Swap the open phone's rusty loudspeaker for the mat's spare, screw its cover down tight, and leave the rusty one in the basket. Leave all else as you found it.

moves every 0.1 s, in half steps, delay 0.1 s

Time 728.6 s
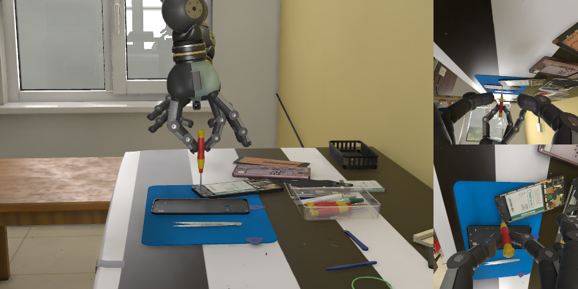C513 R492567525511599498598489516006t500488644i523578645m500511646r477578645e510449476 L492571579503571429600500504029t500524629i523398629m500477631r477397629e438466653

R494504499500590500500
R493504501501610498500
R495504502501618498500
R497504503503618499500
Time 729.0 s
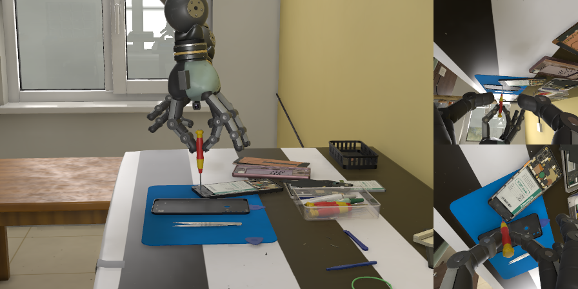C513 R492568526508599492592489462005t500488644i523578645m500511646r477578645e511454477 L492571579503571429600500504029t500524629i523398629m500477631r477397629e438466653

R497504501503616499500
R498504499500616500500e502518490
R497504501500616500500
R499504502501616498500e504512480
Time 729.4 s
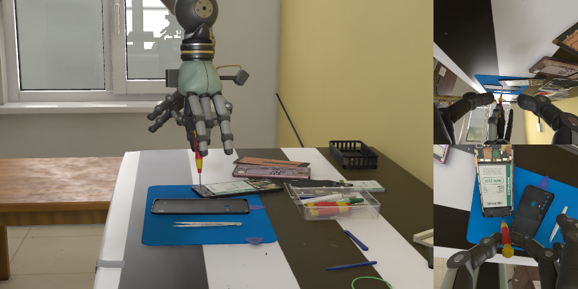C513 R491567526498599489521489403005t500488644i523578645m500511646r477578645e512461473 L492571578503571429600500504029t500524629i523398629m500477631r477397629e439465653

R500504500501618498500e505504478
R503504499500618500500
R501504498502616501500
R499504497503616499500
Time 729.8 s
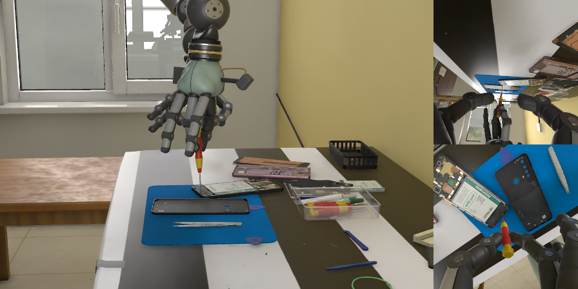C513 R492568527491599493448489416005t500488644i523578645m500511646r477578645e513463469 L492571579503571429600500504029t500524629i523398629m500477631r477397629e439465653

R502504496501618498500e504520465
R502504496500618500500e503512467
R500504496500618500500
R497504497502616501500
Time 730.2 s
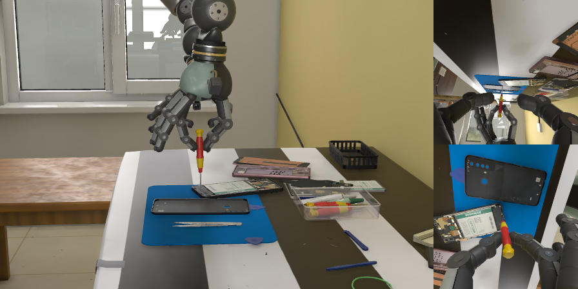C513 R492568527489599502402490486005t500488644i523578645m500511646r477578645e514468460 L492571579503571429600500504029t500524629i523398629m500477631r477397629e438466653

R500504496503616499500e496532468
R499504493501616498500
R498504495500616500500
R497504497500616500500
